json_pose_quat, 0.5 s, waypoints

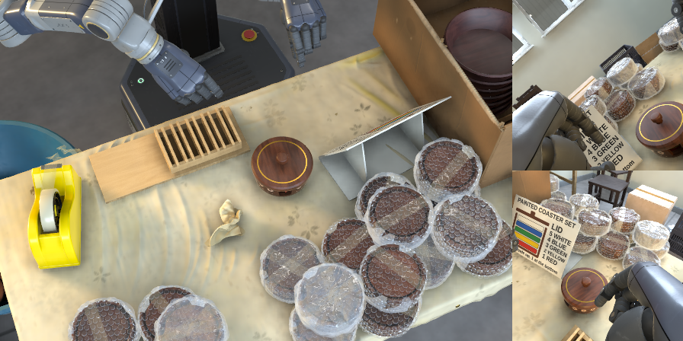R 519 -195 210, -11 44 -89, 97 25 0, 29, tips 15 17 124, 15 77 125, 6 43 74, -10 41 66, -22 39 60. L 531 -5 189, 40 -10 -91, -88 23 -41, 12, tips 15 -28 124, 15 -66 125, 7 -44 74, -10 -40 66, -22 -39 60. Camera 1364 -508 1408, -46 22 -86, 46 89 -2
{"right": {"position": [0.519, -0.195, 0.210], "rotation": [0.182, -0.595, -0.770, -0.143], "gripper": 0.029, "thumb": [0.015, 0.017, 0.124], "index": [0.015, 0.077, 0.125], "middle": [0.006, 0.043, 0.074], "ring": [-0.010, 0.041, 0.066], "little": [-0.022, 0.039, 0.060]}, "left": {"position": [0.531, -0.005, 0.189], "rotation": [0.128, -0.598, 0.774, -0.166], "gripper": 0.012, "thumb": [0.015, -0.028, 0.124], "index": [0.015, -0.066, 0.125], "middle": [0.007, -0.044, 0.074], "ring": [-0.010, -0.040, 0.066], "little": [-0.022, -0.039, 0.060]}}

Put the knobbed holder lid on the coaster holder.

{"right": {"position": [0.517, -0.196, 0.211], "rotation": [0.186, -0.593, -0.771, -0.141], "thumb": [0.015, 0.016, 0.124], "ring": [-0.010, 0.041, 0.065], "little": [-0.021, 0.039, 0.060]}, "left": {"position": [0.532, -0.005, 0.188], "gripper": 0.011, "ring": [-0.010, -0.041, 0.065]}}
